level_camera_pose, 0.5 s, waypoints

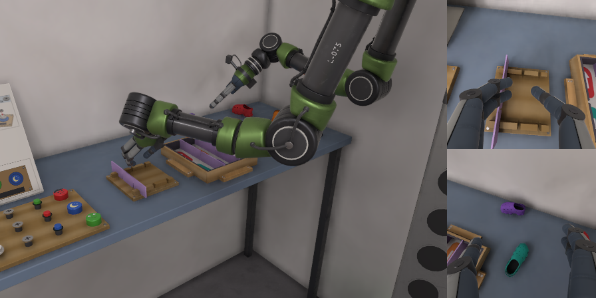R 15 462 1415, -56 74 36, 42 -11 90, 126, tips 0 -75 146, 12 74 147, -12 74 147. L -208 516 1034, -40 80 45, 76 1 65, 30, tips 0 24 146, 12 -23 147, -12 -23 146. Base. Camera 594, 2 42 91, 100 -4 0
R504616604444574536542489590126t500500500i500500500m500500500 L448629509460580545576501565030t500500500i500500500m500500500 B500500500

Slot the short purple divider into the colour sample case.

L441631502461581545576500565030i500501500m500501500
